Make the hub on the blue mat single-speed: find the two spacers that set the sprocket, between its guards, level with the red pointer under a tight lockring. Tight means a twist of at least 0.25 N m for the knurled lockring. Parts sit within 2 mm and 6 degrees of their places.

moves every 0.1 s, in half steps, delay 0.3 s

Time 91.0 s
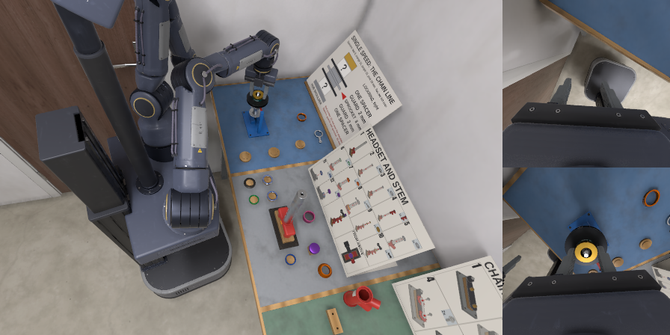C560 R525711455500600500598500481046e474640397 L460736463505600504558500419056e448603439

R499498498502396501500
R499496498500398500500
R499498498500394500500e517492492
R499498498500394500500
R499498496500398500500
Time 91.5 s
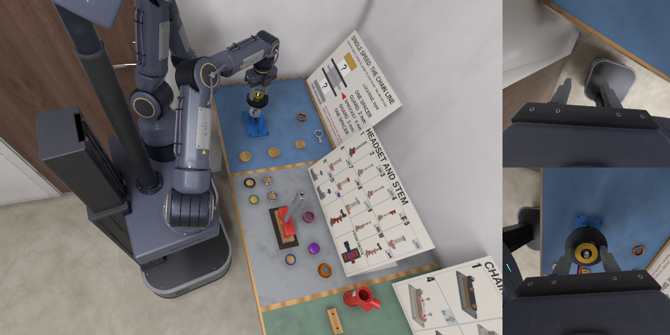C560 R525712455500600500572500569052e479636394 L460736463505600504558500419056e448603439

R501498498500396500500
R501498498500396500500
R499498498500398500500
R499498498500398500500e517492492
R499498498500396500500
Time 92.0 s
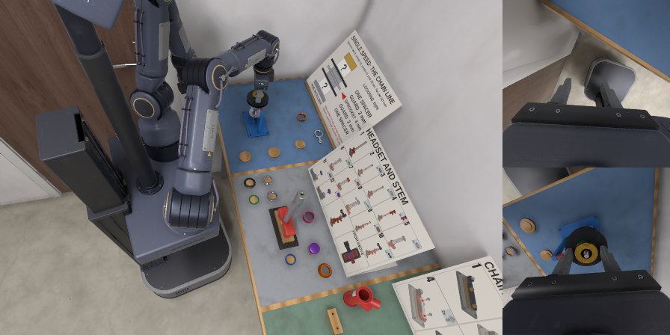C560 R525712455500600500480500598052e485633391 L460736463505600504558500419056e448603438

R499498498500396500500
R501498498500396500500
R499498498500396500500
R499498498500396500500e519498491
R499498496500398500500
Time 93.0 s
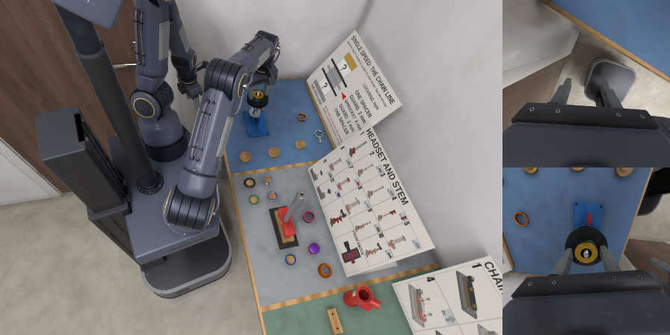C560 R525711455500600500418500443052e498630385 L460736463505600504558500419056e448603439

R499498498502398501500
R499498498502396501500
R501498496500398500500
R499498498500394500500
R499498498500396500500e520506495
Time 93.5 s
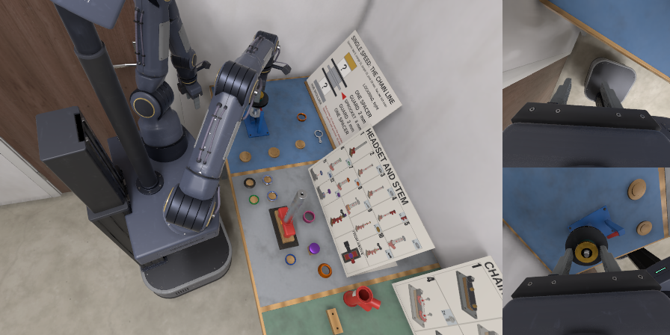C560 R525712455500600500503500400052e504630383 L460736463505600504558500419056e448603438

R499498498500404500500
R499498498500440500500
R501498498500478500500
R499498498
hold
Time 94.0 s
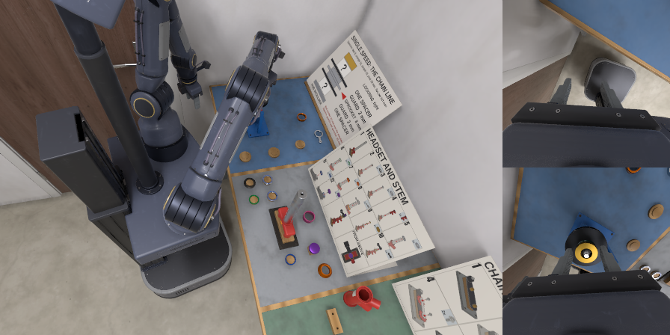C560 R525711455500600500582500442052e510631381 L460736463505600504558500419056e448603439

R499498498500502500477
R499498498500504500500
R499500498500512500500
R499500498502548501500
R499498498502586501500
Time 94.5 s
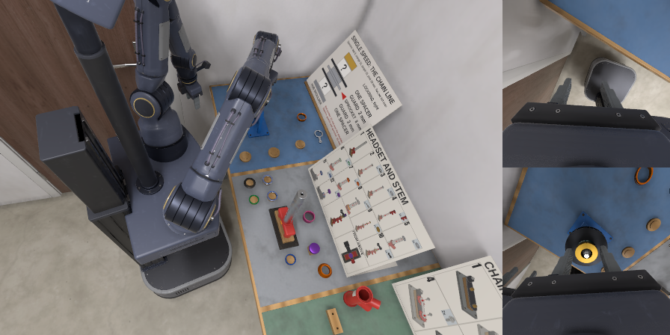C560 R525711455500600500584500445052e510632381 L460736463505600504558500419056e448603439

R499498498500602500500
R499496498500606500500
R499496498500606500500e470496513
R499498498500604500500
R498498499500604500500
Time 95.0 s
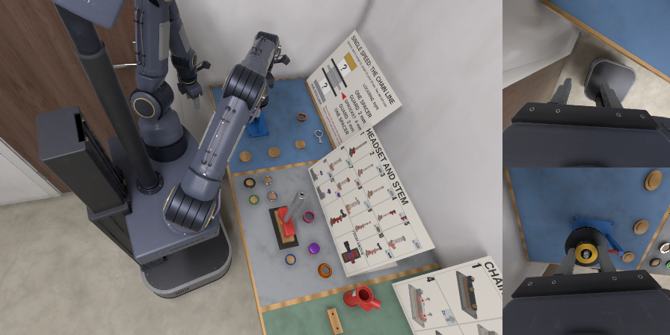C560 R526712455500600500523500403041e506630382 L460736463505600504558500419056e448603439

R498498499500606500500
R498498499500604500500
R498496499500604500500
R498498499500604500500
R498498499500606500500e471506515
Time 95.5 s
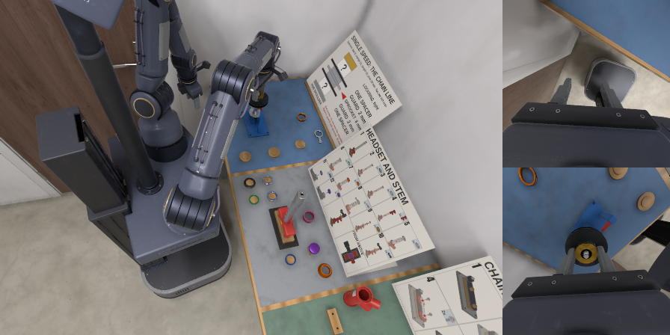C560 R526712455500600500430500429041e498630385 L460736463505600504558500419056e448603439

R498498499500604500500
R498498499500604500500
R498498499500604500500
R500498500500604500500
R500498500500606500500
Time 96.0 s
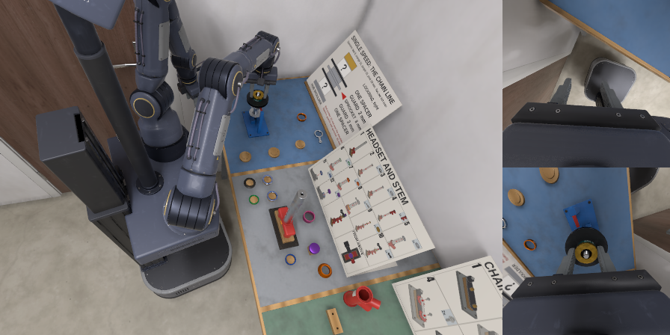C560 R525712455500600500402500521041e491630388 L460736463505600504558500419056e448603438

R500498500501604498500e472510513
R500498500501604498500
R500496500501606498500
R500498500501604498500
R501498498501606498500
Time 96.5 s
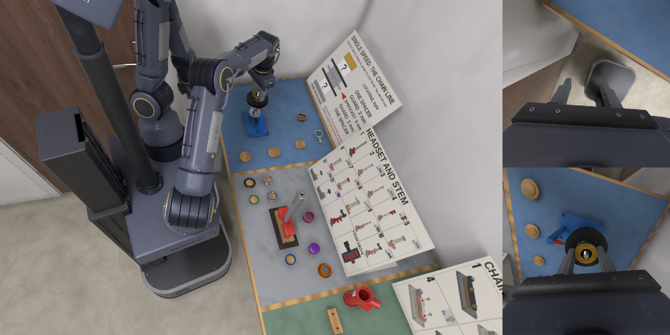C560 R525712455499600500466500594041e485633391 L460736463505600504558500419056e448603439

R501498498500606500500e476516514
R501498498500604500500
R501498498500606500500
R501498498500604500500
R501498498500606500500
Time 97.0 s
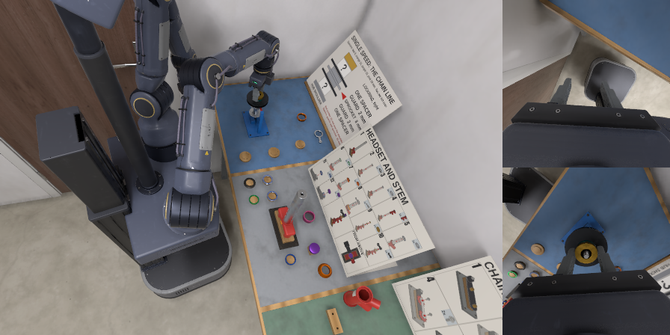C560 R525712455499600500553500585041e480635393 L460736463505600504558500419056e448603439

R499498498500604500500
R499498498498604499500e482522514
R499498498498598499500
R499498498500562500500
hold
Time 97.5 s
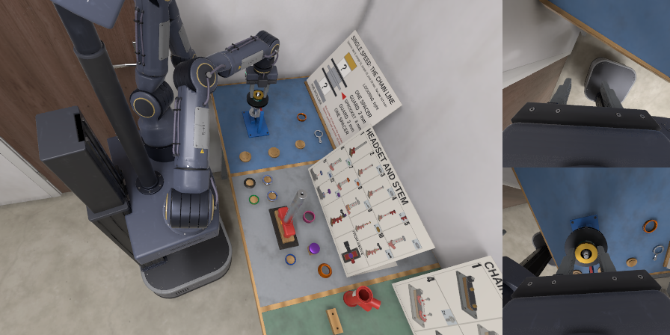C560 R525712455500600500600500492041e474640397 L460736463505600504558500419056e448603439

hold
hold
R499498498501498498511
R499498498500488500500
R499498498500450500500
R499498498500414500500
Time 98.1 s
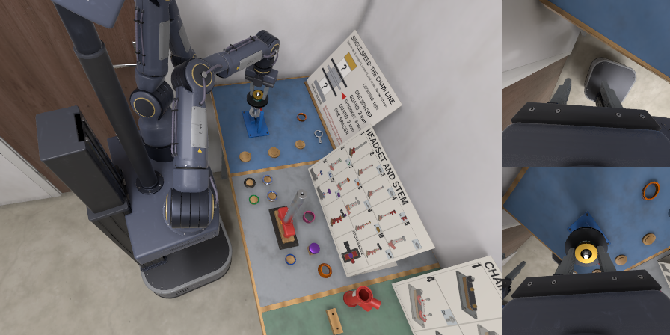C560 R526712455500600500594500465041e473641398 L460736463505600504558500419056e448603439

R499498498500396500500e513488491
R499496498502394501500
R499498496502394501500
R501498496500394500500
R501498498500394500500e517490492
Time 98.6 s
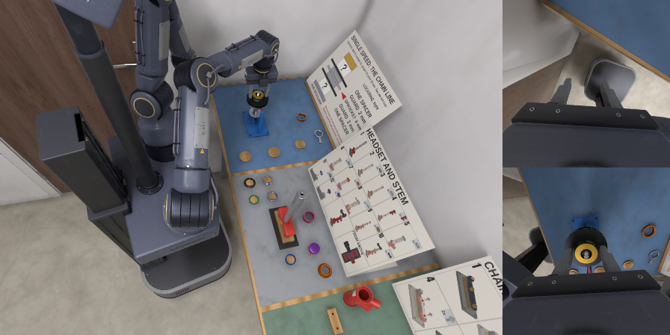C560 R525712455500600500592500539052e476638396 L460736463505600504558500419056e448603439

R499498498500396500500
R499498496500394500500
R499498496500394500500
R499498498500396500500
R499498498500394500500e519494491
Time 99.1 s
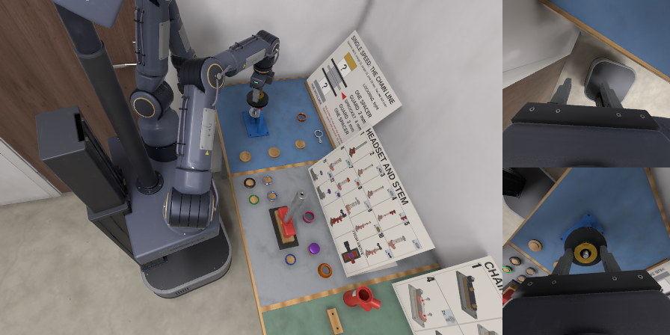C560 R525712455500600500516500599052e482634393 L460736463505600504558500419056e448603439

R499498498500396500500
R499498498500396500500
R499498498500394500500
R499498498500396500500
R499498498500394500500e521496491
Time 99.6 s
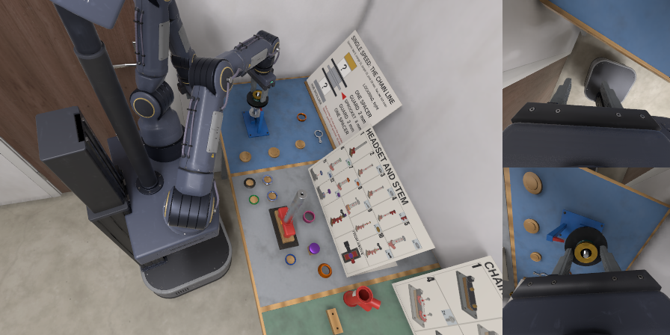C560 R525712455500600500425500567052e488632390 L460736463505600504558500419056e448603438

R499498498500396500500
R499498498500396500500
R501498496502394501500
R499498498502394501500e521498491
R499498498500394500500
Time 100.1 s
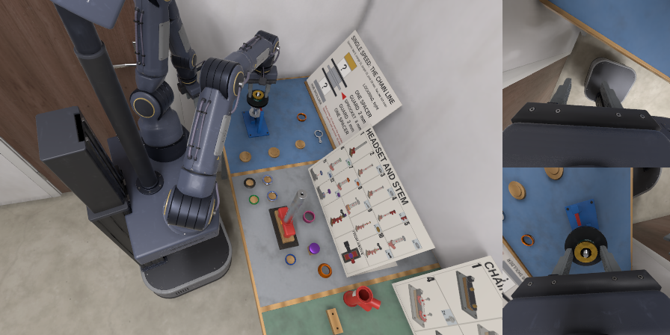C560 R525712455500600499404500473052e495630387 L460736463505600504558500419056e448603439

R499498498500394500500
R501498496500394500500
R499500498500394500500
R499498498500394500500
R499498498500396500500
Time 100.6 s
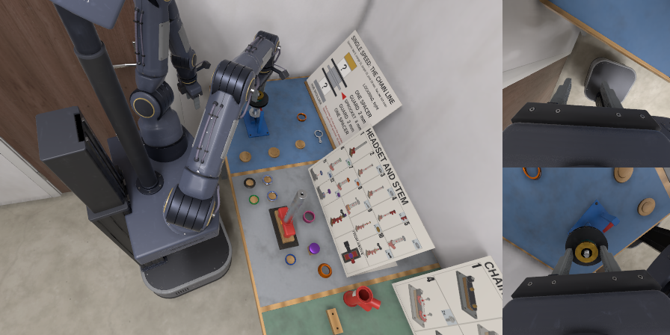C560 R526712455500600500471500404052e501630384 L460736463505600504558500419056e448603438

R499498498502394501500e519502492
R499498498502394501500
R499498498500404500500
R499498496500438500500
R499498498
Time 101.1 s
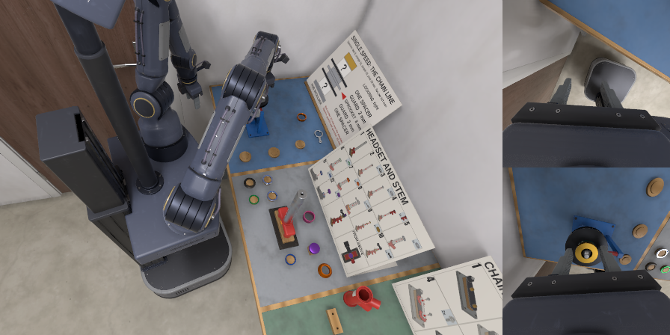C560 R525712455500600500565500424052e508631382 L460736463505600504558500419056e448603439

hold
hold
R499500498500504500477
R499500498500512500500
R499498498501548498500
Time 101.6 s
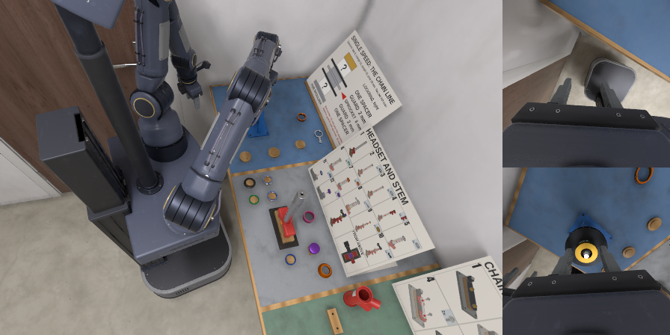C560 R525712455500600500583500445052e510631381 L460736463505600504558500419056e448603439

R499498498501586498500
R499498498500602500500
R499498498502606501500
R499498498502604501500e473494509
R499498498500606500500
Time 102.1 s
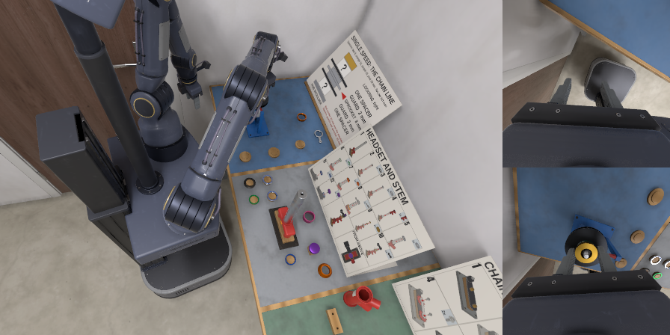C560 R526712455500600499541499409041e506631382 L460736463505600504558500419056e448603439

R498498499500606500500
R498498499500604500500
R498498499500604500500
R498498499500606500500
R498498499500602500500e472504513
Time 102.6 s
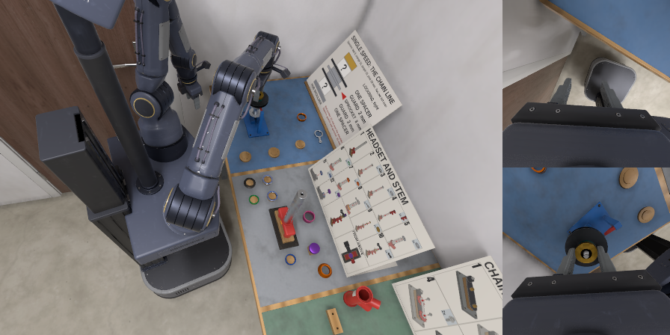C560 R526712455500600500454500411041e501630384 L460736463505600504558500419056e448603439

R498498499500606500500
R498498499500604500500
R498498499500604500500
R498498499501606498500
R500498500501606498500
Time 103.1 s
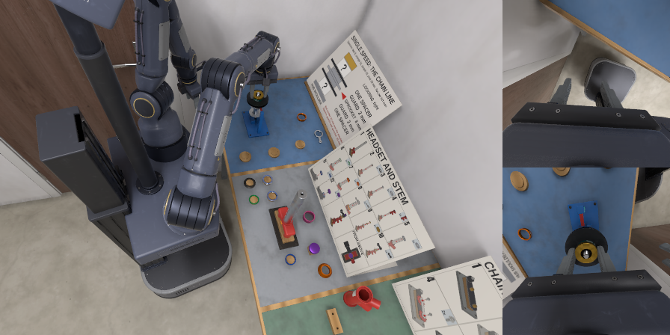C560 R525712455500600500400500501041e493630388 L460736463505600504558500419056e448603439

R500498500500606500500e474510514
R500498500501602498500
R500498500501604498500
R500498500501606498500
R500498500500602500500
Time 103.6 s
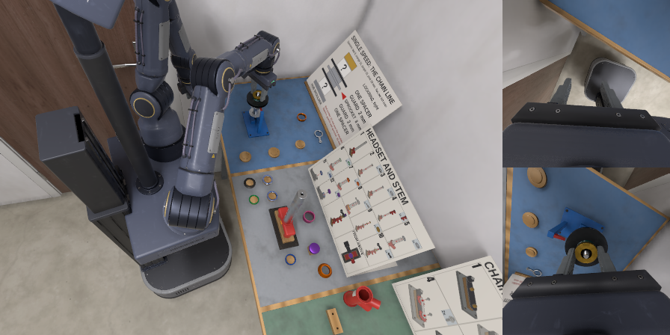C560 R525712455499600500447500584041e486632391 L460736463505600504558500419056e448603439

R501498498500606500500e476516514
R501498498501608498500
R501498498499604498500
R501498498500604500500
R501498498500602500500
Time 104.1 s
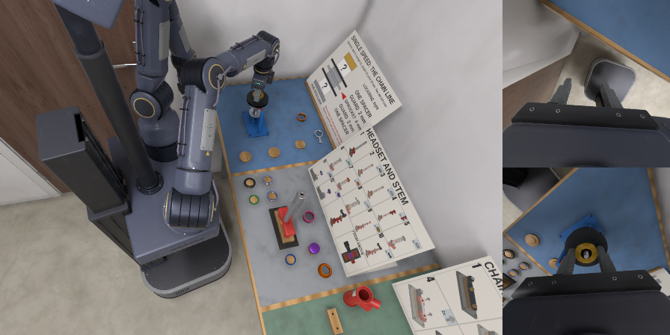C560 R525712455500600500543500590041e480635394 L460736463505600504558500419056e448603439

R501498498500606500500
R499498498500604500500e482520512
R499498498500604500500
R499498498500600500500
R499498498500560500500
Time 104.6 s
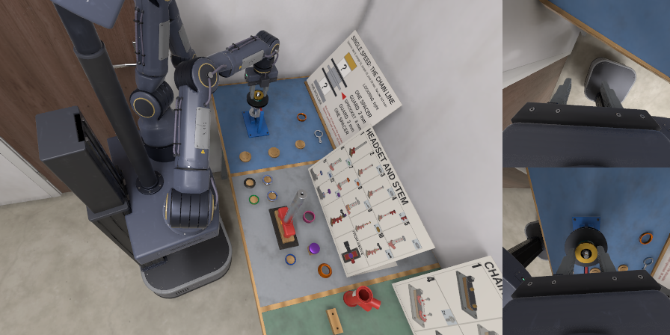C560 R525712455500600500599500513041e475639396 L460736463505600504558500419056e448603438

R499498498500522500500
hold
hold
R499498498500496500511
R499498498500486500500
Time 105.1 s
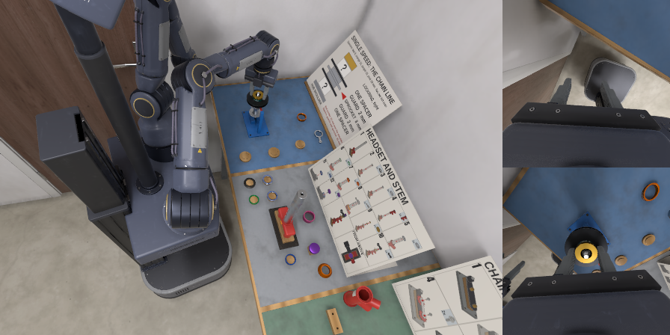C560 R526712455500600500594500466041e473641397 L460736463505600504558500419056e448603438

R499498498500452500500
R499498498500416500500e509492496
R499498498500398500500
R499498498500394500500
R501498496500396500500
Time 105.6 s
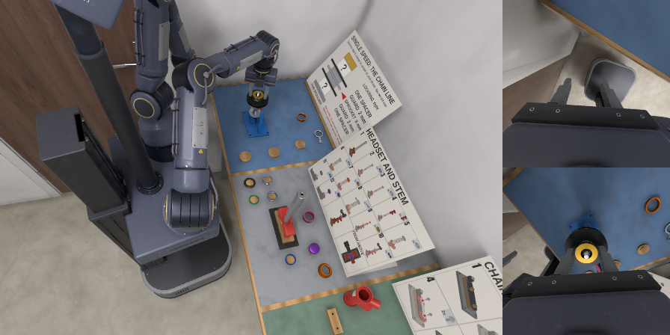C560 R525712455500600500600500501052e475640397 L460736463505600504558500419056e448603438

R499498496500396500500
R499498498500396500500
R499498498500396500500e515490491
R499498498500396500500
R499498498500396500500
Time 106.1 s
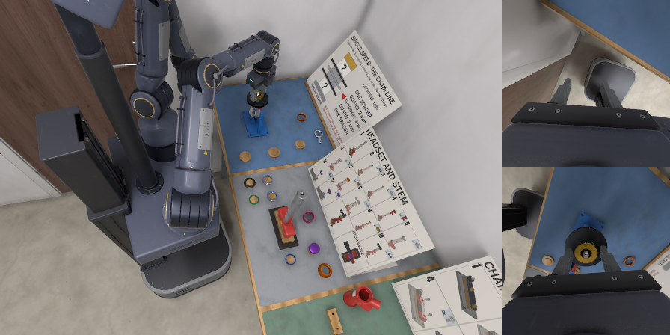C560 R525712455500600500553500585052e480635394 L460736463505600504558500419056e448603439

R501498498502394501500
R501498496500396500500
R499498496500394500500e517494492
R499498498500396500500
R497498497500398500500
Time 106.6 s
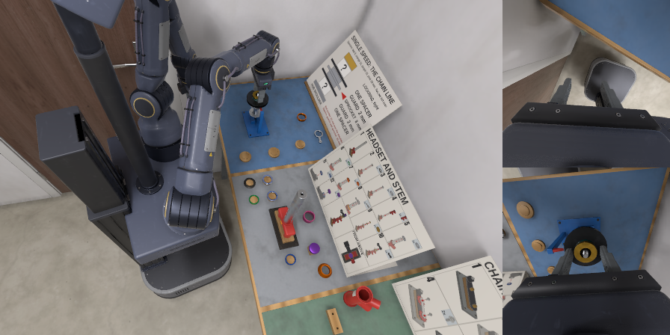C560 R526712455500600500466500594052e484633391 L460736463505600504558500419056e448603439

R499498498500398500500
R501498498500396500500
R499498498500394500500
R499498498500396500500
R499498496500396500500e519498492
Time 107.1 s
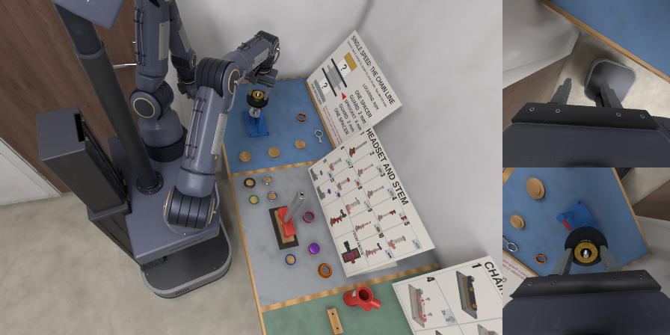C560 R526712455500600500401500512052e492630388 L460736463505600504558500419056e448603439

R499498498500394500500
R499498498500394500500
R499498498502398501500
R499498496502396501500
R499498498500394500500
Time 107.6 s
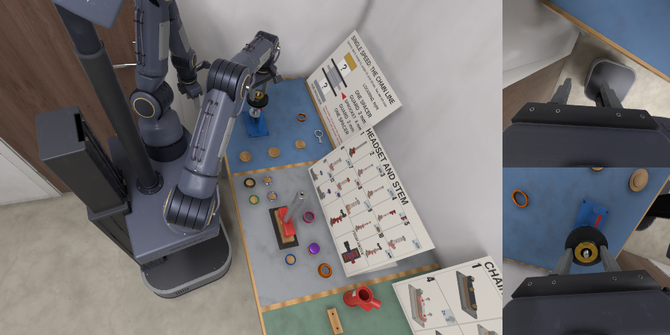C560 R525712455500600499429500429052e497630386 L460736463505600504558500419056e448603439

R499498498500396500500e520506495
R499500498500398500500
R499498498500396500500
R501498498500396500500
R499498498502404501500
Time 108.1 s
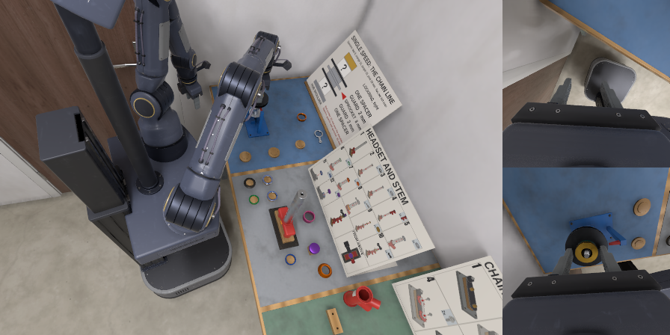C560 R525712455500600500532500405052e505631383 L460736463505600504558500419056e448603438

R499498498502440501500
hold
R499498498500498500500
hold
R499500498500500500477
